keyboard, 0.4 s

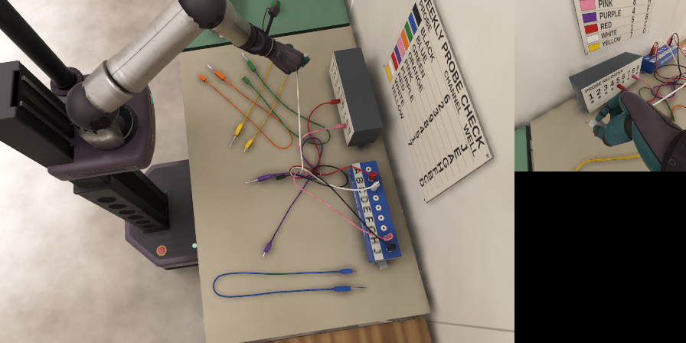R 95 1072 767, 48 74 47, 69 1 -73, 0, tips 13 37 124, 17 59 125, 6 45 62, -10 43 56, -22 42 51. Base. Camera 1168, -5 94 33, 100 5 0

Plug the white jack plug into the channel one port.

> d33 f19 s19 i1 e24
